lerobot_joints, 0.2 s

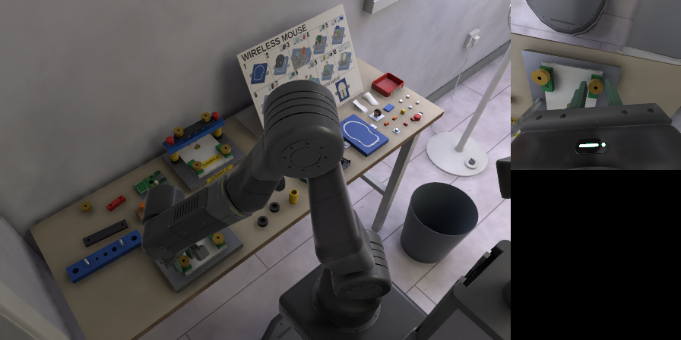R joints -53 26 104 0 50 -143, 346 270 61, 0 0 -100, -27 96 0, 33. Torso joints 365. Base. Camera -125 396 945, 51 -38 -77, -62 -79 -2
{"j1.pos": -52.9, "j2.pos": 26.0, "j3.pos": 103.9, "j4.pos": -0.1, "j5.pos": 50.3, "j6.pos": -142.8, "grip.pos": 30, "t1.pos": 365.3, "forward.pos": 0.0, "left.pos": 0.0, "turn_left.pos": 0.0}

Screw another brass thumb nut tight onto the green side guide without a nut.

{"j1.pos": -52.8, "j2.pos": 26.0, "j3.pos": 104.1, "j4.pos": -0.1, "j5.pos": 49.7, "j6.pos": -148.4, "grip.pos": 0, "t1.pos": 365.3, "forward.pos": 0.1, "left.pos": -0.1, "turn_left.pos": 0.0}
